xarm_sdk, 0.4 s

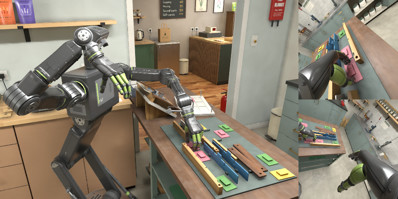R 360 -300 396, 0 1 -100, 100 0 0, 96, tips 15 -12 123, 21 106 124, 4 106 125, -13 107 122, -28 104 102. L 581 32 30, 1 0 -100, -74 67 -1, 50, tips 15 -14 124, 23 -80 125, 7 -80 125, -10 -41 66, -21 -39 60. Base. Camera 824 -1006 687, -39 85 -36, 91 41 -3
right.set_servo_cartesian([360.0, -299.7, 396.1, -179.8, -0.4, 90.0])
right.set_gripper_position(850)
right.move_thumb(15.0, -12.0, 123.1)
right.move_index(21.1, 105.6, 124.2)
right.move_middle(3.9, 106.3, 125.3)
right.move_ring(-12.5, 106.7, 121.6)
right.move_little(-28.2, 104.4, 102.2)
left.set_servo_cartesian([581.5, 32.1, 29.6, -179.6, 0.2, -132.3])
left.set_gripper_position(447)
left.move_thumb(15.0, -14.2, 124.2)
left.move_index(23.5, -79.5, 125.3)
left.move_middle(6.6, -79.8, 125.2)
left.move_ring(-10.1, -40.5, 66.2)
left.move_little(-21.2, -39.5, 59.6)
base.move(0.0, 0.0, 0.0)

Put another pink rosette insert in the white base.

right.set_servo_cartesian([360.0, -299.5, 396.2, -179.8, -0.3, 90.0])
left.set_servo_cartesian([581.4, 32.4, 27.3, -179.6, 0.2, -132.3])
left.set_gripper_position(449)
left.move_thumb(15.0, -15.0, 124.2)
left.move_index(23.4, -78.9, 125.2)
left.move_middle(6.6, -79.7, 125.2)
left.move_ring(-10.2, -40.5, 66.3)
left.move_little(-20.9, -39.5, 59.6)
base.move(0.1, -0.1, 0.0)
